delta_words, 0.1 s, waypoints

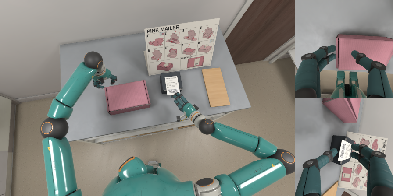R 167 882 284, -49 48 73, -28 -88 39, 32, tips 0 -25 145, 12 25 146, -12 25 146. L -209 827 351, 0 100 0, 98 0 21, 37, tips 0 27 145, 12 -27 146, -12 -27 147. Base. Camera 1852, 1 95 31, 100 -1 0

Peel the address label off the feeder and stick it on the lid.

R left 2 down 19 away 15 tipaway 4 tipleft 2 close 6t500505499i500496500m500497500 L up 1 tipaway 0 open 1t500500500i500500500m500500500 B499500500
